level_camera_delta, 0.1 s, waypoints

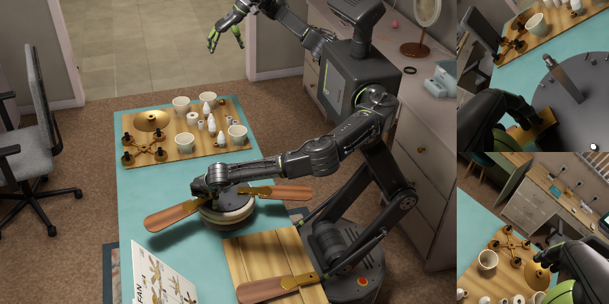R -35 787 1596, 0 100 0, -98 0 -22, 96, tips 15 -12 123, 21 106 124, 4 106 125, -13 107 122, -28 104 102. L -103 1087 1094, -1 100 0, 53 1 -85, 49, tips 15 -15 124, 24 -79 126, 7 -79 125, -10 -40 65, -21 -39 59. Base. Camera 1220, -2 63 78, 100 4 0

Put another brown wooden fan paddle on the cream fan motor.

R500500501500500500500 L501521500500500499501t500500500i500500500m500500500r500500500l500500500 B499500500
